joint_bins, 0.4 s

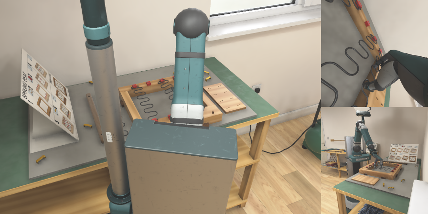R joints -4 18 126 -7 -34, 573 33 81, 21 -32 -92, 86 51 1, 34, tips 15 12 125, 15 79 125, 6 44 70. Torso joints 569. Base. Camera -540 -33 830, 78 14 -61, 17 -99 -1

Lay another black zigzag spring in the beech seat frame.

128 128 128 128 128 99 128 124 128 128 132 128 128 128 128 128 128 128 128
